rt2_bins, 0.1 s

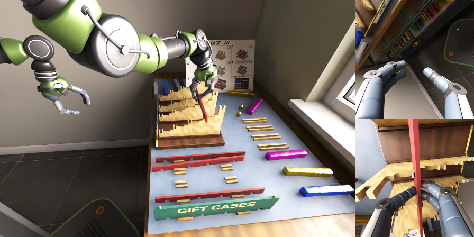R 677 -192 139, -2 13 -99, -70 71 10, 0, tips 0 -3 141, 12 12 147, -12 13 147. L 303 142 135, 42 -11 -90, -91 -2 -42, 36, tips 0 27 146, 12 -26 147, -12 -26 147. Base. Camera 136 -508 523, 60 49 -64, 64 -77 1

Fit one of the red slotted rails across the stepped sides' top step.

0 128 128 129 131 132 128 255 128 128 128 128 128 128 128 128 128 128 128 128 128 128 128 182 128 128 128 128 128 128 128 128 128 128 128 128
